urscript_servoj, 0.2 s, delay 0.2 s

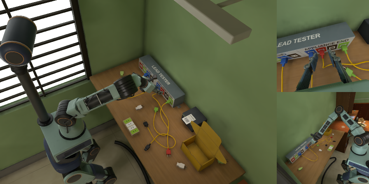R joints 34 54 52 113 55 -38 104, 659 50 86, 66 -1 -75, 0 -100 1, 44. Torso joints 360. Base. Camera -63 -806 1378, 35 54 -76, 85 -53 1
servoj([0.5898, 0.9485, 0.9025, 1.9768, 0.9627, -0.6656, 1.8077])
rq_move(174)
set_torso([0.360])
set_base([0.000, 0.000, 0.0000])

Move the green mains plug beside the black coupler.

servoj([0.8941, 0.8198, 0.8921, 2.1084, 0.7955, -0.2304, 1.5597])
